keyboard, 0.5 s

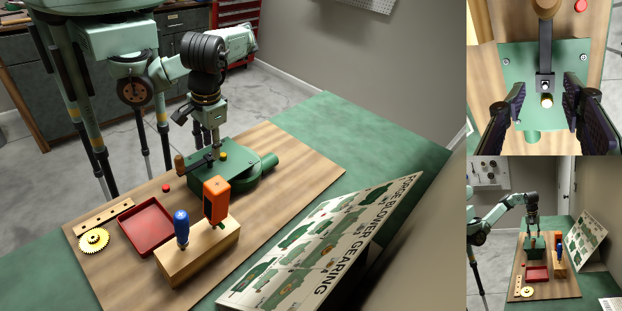R -26 444 509, 6 100 4, -63 0 78, 45. Camera 623, 5 68 73, 100 -8 0

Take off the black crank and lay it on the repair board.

> d1 f20 w1
